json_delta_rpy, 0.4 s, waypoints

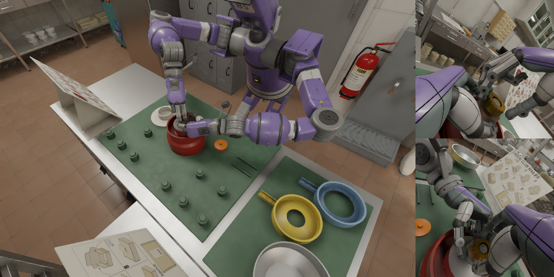R 532 -41 1047, 0 -1 -100, 71 71 -1, 42, tips 15 18 125, 24 75 126, 6 75 126, -10 41 62. L 535 -35 1018, -20 -94 -29, -98 21 0, 26, tips 15 -18 124, 15 -74 126, 6 -44 65, -10 -42 57. Base. Camera 892 434 1585, -46 -44 -77, -66 75 -4

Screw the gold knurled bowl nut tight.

{"right": {"position": {"x": 2.3, "y": -0.4, "z": -0.3}, "rotation": {"roll": 0.4, "pitch": 0.1, "yaw": 47.5}, "thumb": {"thumb_x": 0.1, "thumb_y": 0.0, "thumb_z": 0.0}, "index": {"index_x": 0.0, "index_y": 0.0, "index_z": -0.7}, "middle": {"middle_x": 1.0, "middle_y": 0.0, "middle_z": 0.0}, "ring": {"ring_x": 0.0, "ring_y": -0.6, "ring_z": 3.7}}, "left": {"position": {"x": 0.2, "y": 0.1, "z": -0.4}, "grip": 0.12, "thumb": {"thumb_x": -0.7, "thumb_y": -7.0, "thumb_z": -1.0}, "index": {"index_x": 1.0, "index_y": 6.0, "index_z": -1.0}, "middle": {"middle_x": 0.0, "middle_y": 0.0, "middle_z": 1.0}, "ring": {"ring_x": 0.0, "ring_y": 0.0, "ring_z": 1.0}}, "base": {"forward": -0.1, "left": 0.0, "turn_left": 0.0}}
